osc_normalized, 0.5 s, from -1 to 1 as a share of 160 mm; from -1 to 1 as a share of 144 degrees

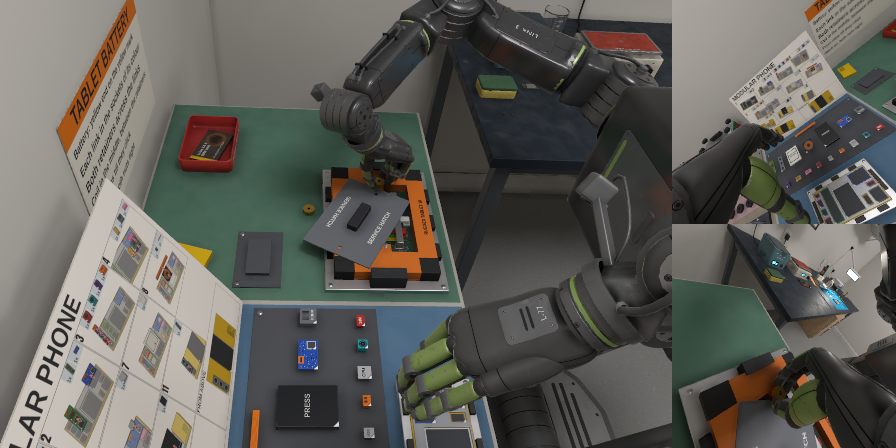R 423 -211 43, 0 0 -100, -85 -52 0, 13, tips 16 32 124, 25 60 126, 7 59 125, -10 43 56, -22 42 51. L 409 296 248, 0 0 -100, -100 0 0, 96, tips 15 12 123, 21 -106 124, 4 -106 125, -13 -107 122, -28 -104 102. Base. Camera 575 534 710, -7 -68 -73, -100 3 7

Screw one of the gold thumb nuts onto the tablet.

[0.000, 0.004, -0.009, -0.001, 0.001, -0.223, 0.43, -0.004, -0.071, 0.011, 0.002, 0.066, 0.007, 0.000, 0.061, 0.007, 0.001, -0.012, 0.034, 0.000, -0.008, 0.026, -0.002, 0.002, 0.000, 0.000, 0.000, 0.000, -1.00, 0.000, 0.000, 0.000, 0.000, 0.000, 0.000, 0.000, 0.000, 0.000, 0.000, 0.000, 0.000, 0.000, 0.000, 0.000, 0.000, 0.000, 0.000]
